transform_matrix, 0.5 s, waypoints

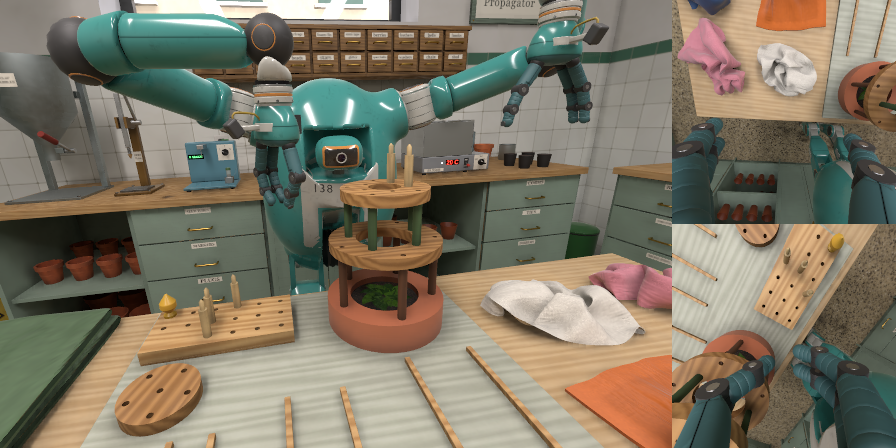R 356 -146 1045, -4 -1 -100, -84 -54 4, 19, tips 0 -19 146, 12 18 147, -12 17 147. L 370 337 1157, 0 0 -100, 0 -100 0, 126, tips 0 75 145, 12 -74 147, -12 -74 147. Base. Camera 900 -151 1160, -94 17 -30, 19 98 -4
right matrix: 0.539 -0.841 -0.045 0.356 -0.842 -0.539 -0.007 -0.146 -0.018 0.041 -0.999 1.045; gripper: 0.019; thumb: 0.000 -0.019 0.146; index: 0.012 0.018 0.147; middle: -0.012 0.017 0.147
left matrix: 1.000 0.000 0.003 0.370 0.000 -1.000 0.003 0.337 0.003 -0.003 -1.000 1.157; gripper: 0.126; thumb: 0.000 0.075 0.145; index: 0.012 -0.074 0.147; middle: -0.012 -0.074 0.147
base: 0.000 0.000 0.000

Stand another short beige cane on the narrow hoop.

right matrix: 0.415 -0.909 -0.035 0.348 -0.910 -0.415 0.000 -0.239 -0.015 0.031 -0.999 0.974; thumb: 0.000 -0.018 0.146; middle: -0.012 0.018 0.147
left matrix: 1.000 0.000 0.003 0.370 0.000 -1.000 0.004 0.337 0.003 -0.004 -1.000 1.157
